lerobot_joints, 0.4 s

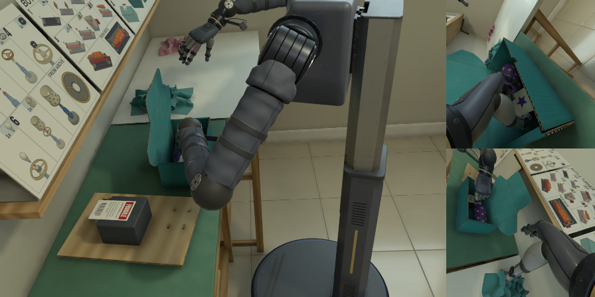R joints 38 73 -47 108 -69 40 116, 516 -265 254, 36 18 -91, 29 91 30, 96, tips 15 -12 123, 21 106 124, 4 106 125, -13 107 122, -28 104 102. L joints 26 38 -62 109 34 -48 -17, 438 71 46, 28 9 -96, -29 96 0, 43, tips 15 -7 121, 15 -87 122, 6 -44 72, -10 -41 62, -22 -39 56. Torso joints 825. Base. Camera -121 1063 881, 32 -75 -58, -94 -33 -9
{"right_j1.pos": 38.0, "right_j2.pos": 73.0, "right_j3.pos": -46.6, "right_j4.pos": 107.5, "right_j5.pos": -69.1, "right_j6.pos": 39.5, "right_j7.pos": 116.1, "right_grip.pos": 100, "right_thumb_x.pos": 14.9, "right_thumb_y.pos": -12.0, "right_thumb_z.pos": 123.1, "right_index_x.pos": 21.1, "right_index_y.pos": 105.7, "right_index_z.pos": 124.2, "right_middle_x.pos": 4.0, "right_middle_y.pos": 106.3, "right_middle_z.pos": 125.3, "right_ring_x.pos": -12.5, "right_ring_y.pos": 106.7, "right_ring_z.pos": 121.6, "right_little_x.pos": -28.2, "right_little_y.pos": 104.4, "right_little_z.pos": 102.2, "left_j1.pos": 25.9, "left_j2.pos": 38.5, "left_j3.pos": -62.1, "left_j4.pos": 108.8, "left_j5.pos": 34.2, "left_j6.pos": -47.5, "left_j7.pos": -17.4, "left_grip.pos": 45, "left_thumb_x.pos": 15.1, "left_thumb_y.pos": -7.3, "left_thumb_z.pos": 120.6, "left_index_x.pos": 15.2, "left_index_y.pos": -87.2, "left_index_z.pos": 121.7, "left_middle_x.pos": 6.5, "left_middle_y.pos": -43.8, "left_middle_z.pos": 71.7, "left_ring_x.pos": -10.3, "left_ring_y.pos": -40.6, "left_ring_z.pos": 62.3, "left_little_x.pos": -22.0, "left_little_y.pos": -39.4, "left_little_z.pos": 56.0, "t1.pos": 824.6, "forward.pos": 0.0, "left.pos": 0.0, "turn_left.pos": 0.0}

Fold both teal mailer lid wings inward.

{"right_j1.pos": 37.9, "right_j2.pos": 73.0, "right_j3.pos": -46.6, "right_j4.pos": 107.5, "right_j5.pos": -69.1, "right_j6.pos": 39.5, "right_j7.pos": 116.0, "right_grip.pos": 100, "right_thumb_x.pos": 14.9, "right_thumb_y.pos": -12.0, "right_thumb_z.pos": 123.1, "right_index_x.pos": 21.1, "right_index_y.pos": 105.6, "right_index_z.pos": 124.3, "right_middle_x.pos": 3.9, "right_middle_y.pos": 106.3, "right_middle_z.pos": 125.3, "right_ring_x.pos": -12.6, "right_ring_y.pos": 106.7, "right_ring_z.pos": 121.6, "right_little_x.pos": -28.2, "right_little_y.pos": 104.3, "right_little_z.pos": 102.2, "left_j1.pos": 29.1, "left_j2.pos": 40.2, "left_j3.pos": -60.2, "left_j4.pos": 115.8, "left_j5.pos": 37.0, "left_j6.pos": -54.4, "left_j7.pos": -15.1, "left_grip.pos": 46, "left_thumb_x.pos": 14.6, "left_thumb_y.pos": -5.7, "left_thumb_z.pos": 120.4, "left_index_x.pos": 14.4, "left_index_y.pos": -87.5, "left_index_z.pos": 122.0, "left_middle_x.pos": 6.5, "left_middle_y.pos": -43.0, "left_middle_z.pos": 73.8, "left_ring_x.pos": -10.2, "left_ring_y.pos": -40.6, "left_ring_z.pos": 65.2, "left_little_x.pos": -21.3, "left_little_y.pos": -39.0, "left_little_z.pos": 59.4, "t1.pos": 824.7, "forward.pos": 0.3, "left.pos": 0.0, "turn_left.pos": 0.0}
